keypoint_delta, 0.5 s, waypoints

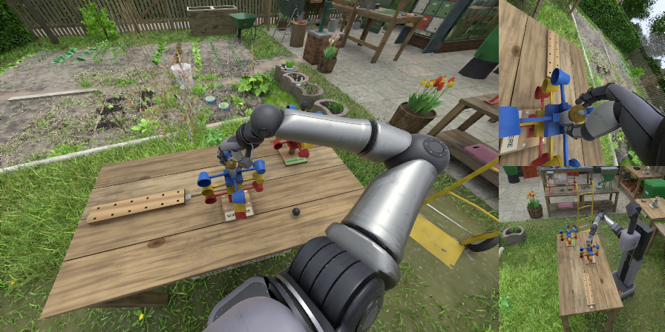R -53 385 331, 1 100 -2, -87 2 49, 37, tips 13 14 105, 20 63 106, 5 64 105, -8 34 55. Base. Head -33 50. Camera 645, 0 77 64, 100 0 0

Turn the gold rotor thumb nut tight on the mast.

R502499500485500568509498440t500502500i500499500m500499500r500500500 B500500500 E501500
